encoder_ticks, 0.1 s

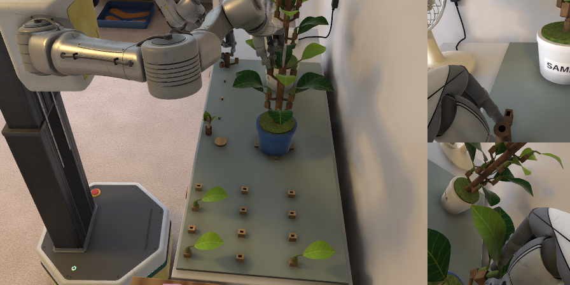R joints 93 56 -87 119 65 -49 33, 642 -45 312, 21 -13 -97, 52 85 0, 3, tips 16 35 134, 18 62 136, 7 49 67, -11 47 60. L joints 9 84 -52 120 3 -32 123, 521 398 66, 20 -42 -89, -90 -43 0, 13, tips 15 -29 134, 17 -70 136, 7 -47 80, -11 -44 71. Torso joints 762. Base. Camera 509 -1104 998, -2 73 -68, 100 2 -1
3109,2681,1061,3399,2786,1486,2418,3,16,35,134,18,62,136,7,49,67,-11,47,60,2150,3002,1452,3413,2077,1679,3443,13,15,-29,134,17,-70,136,7,-47,80,-11,-44,71,762,0,0,2048

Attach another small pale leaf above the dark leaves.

3110,2683,1062,3401,2788,1485,2418,14,15,27,134,17,72,135,7,49,69,-11,45,65,2150,3002,1452,3413,2077,1679,3443,9,16,-31,134,17,-65,136,7,-47,79,-11,-44,72,762,0,0,2048
